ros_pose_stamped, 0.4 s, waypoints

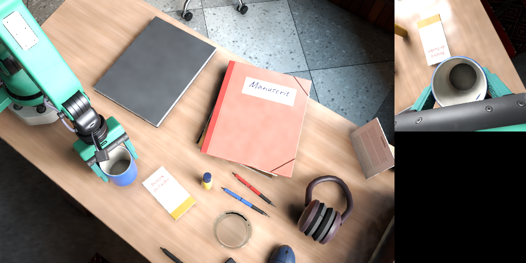R 335 -34 783, 39 -4 -92, -24 -97 -6, 79. Camera 696 -205 1724, -25 35 -90, 80 60 1
pose: {position: {x: 0.3353, y: -0.0336, z: 0.7826}, orientation: {x: -0.973, y: 0.123, z: -0.198, w: 0.005}}
gripper: {position: 0.0792}

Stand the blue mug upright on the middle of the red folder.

pose: {position: {x: 0.4011, y: 0.0816, z: 0.8418}, orientation: {x: -0.980, y: -0.024, z: -0.193, w: 0.034}}
gripper: {position: 0.0692}
